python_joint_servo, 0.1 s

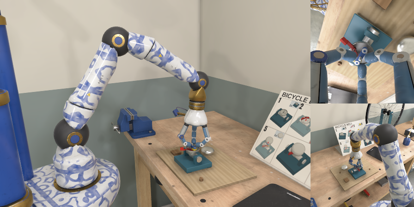R joints 18 26 -14 100 6 60 -11, 443 -214 92, -9 3 -100, 92 -38 -9, 18, tips 0 -20 133, 11 7 132, -15 8 131. Torso joints 529. Base. Camera -309 -766 527, 68 68 -27, 70 -71 -4
arm.servo_j([0.313, 0.449, -0.241, 1.744, 0.100, 1.053, -0.193])
arm.gripper.move(0.018)
arm.move_thumb(0.000, -0.020, 0.133)
arm.move_index(0.011, 0.007, 0.132)
arm.move_middle(-0.015, 0.008, 0.131)
torso.move(0.529)
base.move(0.000, 0.000, 0.000)

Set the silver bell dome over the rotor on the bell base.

arm.servo_j([0.309, 0.418, -0.245, 1.709, 0.091, 1.118, -0.185])
arm.gripper.move(0.019)
arm.move_thumb(0.000, -0.018, 0.133)
arm.move_index(0.015, 0.009, 0.132)
arm.move_middle(-0.015, 0.009, 0.131)
